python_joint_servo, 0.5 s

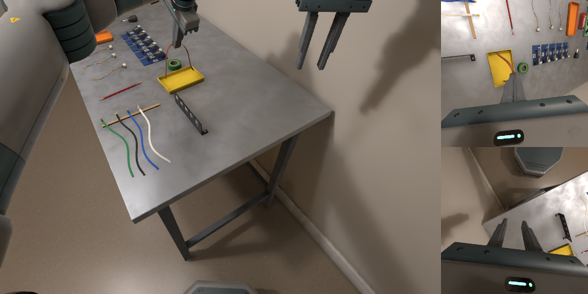R joints 110 35 -94 93 -73 96 -122, 627 -193 262, 0 0 -100, 0 100 0, 40. L joints 97 10 -98 47 72 -82 -14, 886 184 171, 37 29 -88, 70 54 47, 0. Torso joints 657. Camera 133 2 555, 62 2 -79, 4 -100 0
right.servo_j([1.924, 0.613, -1.649, 1.621, -1.278, 1.679, -2.126])
right.gripper.move(0.040)
left.servo_j([1.693, 0.180, -1.712, 0.827, 1.260, -1.438, -0.238])
left.gripper.move(0.000)
torso.move(0.657)

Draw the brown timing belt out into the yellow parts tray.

left.gripper.move(0.001)
